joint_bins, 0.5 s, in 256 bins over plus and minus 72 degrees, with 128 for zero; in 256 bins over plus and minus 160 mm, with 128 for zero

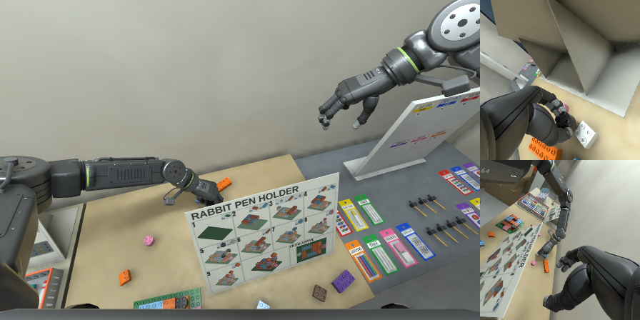R joints 95 66 -78 105 123 -79 -44, 448 -218 423, 0 0 -100, 6 100 0, 51, tips 13 8 105, 20 71 105, 6 71 105, -8 34 55, -18 33 50. L joints 71 42 -110 94 110 -34 -64, 431 105 71, 1 0 -100, 10 100 0, 25, tips 12 -20 104, 20 -57 105, 6 -58 105, -9 -36 47, -18 -35 42. Torso joints 818. Base. Head 0 52. Camera 130 0 702, 62 0 -79, 0 -100 0

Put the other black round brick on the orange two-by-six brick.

128 128 128 128 128 128 128 163 128 128 128 128 128 128 128 128 128 128 128 128 128 128 128 129 152 123 153 124 107 92 32 128 128 128 128 128 128 128 128 128 128 128 128 128 128 128 128 128 128 128 128 128
